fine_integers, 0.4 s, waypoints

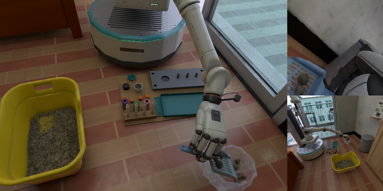R 903 341 193, 37 -20 -91, 93 7 37, 16, tips 20 46 177, 31 83 180, 6 83 180, -15 59 157, -32 63 143. Base. Camera 1213 119 895, -62 -2 -78, -9 100 4
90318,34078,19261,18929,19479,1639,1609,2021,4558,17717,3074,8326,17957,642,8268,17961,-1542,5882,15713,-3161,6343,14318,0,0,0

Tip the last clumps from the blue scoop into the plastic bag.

92553,34999,20641,15934,20232,1722,138,2239,7024,16933,2922,7045,17596,673,7161,17481,-1543,5888,15720,-3182,6344,14311,8,3,4
